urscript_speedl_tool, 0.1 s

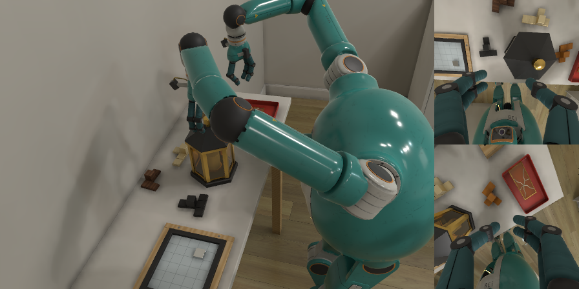R 13 749 1217, 4 100 5, 75 -6 66, 22, tips 0 -20 145, 12 19 146, -12 19 147. L -109 701 930, -1 100 0, 32 0 95, 66, tips 0 42 145, 12 -41 146, -12 -41 146. Base. Camera 984, -6 65 76, 100 10 0

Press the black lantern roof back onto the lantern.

speedl(in_tool([0.000, 0.000, 0.000, 0.00, 0.00, 0.00]), a=5) # right
rq_move(211) # right
set_thumb([0.000, 0.000, 0.000]) # right
set_index([0.000, 0.000, 0.000]) # right
set_middle([0.000, 0.000, 0.000]) # right
speedl(in_tool([-0.013, -0.043, -0.012, 0.00, 0.00, 0.00]), a=5) # left
rq_move(122) # left
set_thumb([0.000, 0.000, 0.000]) # left
set_index([0.000, 0.000, 0.000]) # left
set_middle([0.000, 0.000, 0.000]) # left
set_base([0.000, 0.000, 0.00])
